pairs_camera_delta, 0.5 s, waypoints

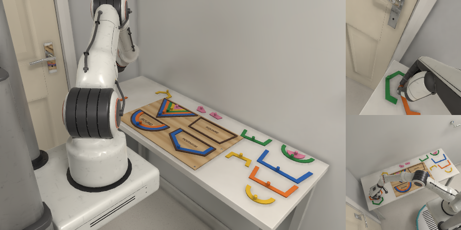R -340 -101 1463, -14 90 42, -67 -40 63, 0, tips 22 52 177, 23 81 178, 9 62 104, -14 57 92, -30 56 83. Base. Camera 690, 3 -86 -51

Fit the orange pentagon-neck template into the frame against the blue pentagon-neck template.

position x=+6 y=-18 z=-17 thumb thumb_x=+1 thumb_y=+11 thumb_z=-4 index index_x=+2 index_y=-9 index_z=-3 middle middle_x=+0 middle_y=+0 middle_z=-9 ring ring_x=+0 ring_y=+1 ring_z=-8 little little_x=+0 little_y=+2 little_z=-7 | base forward=+0 left=+0 turn_left=+0.0
